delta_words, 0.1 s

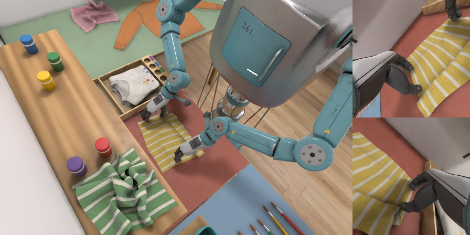R -2 844 505, -2 100 -1, -88 -2 -47, 51, tips 15 14 124, 21 80 125, 4 80 125. L 135 839 331, -1 100 0, 89 1 46, 51, tips 15 -14 124, 21 -80 125, 4 -80 125. Base. Camera 866, 10 85 52, 99 -11 0

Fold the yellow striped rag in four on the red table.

R down 4t500500500i501500500m500500500 L down 2 away 1 close 1t500500500i501500500m500500500 B500500500
